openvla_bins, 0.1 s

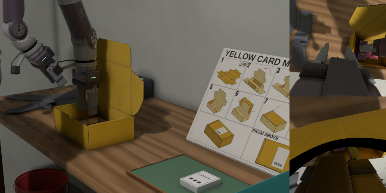R -181 37 1408, 1 97 26, 58 21 -79, 60. L -293 -55 1499, 49 69 54, 58 21 -79, 56. Base. Camera 475, -1 -97 -26

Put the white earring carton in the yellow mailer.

134 123 114 127 128 129 179 128 128 128 128 128 128 152 128 128 128
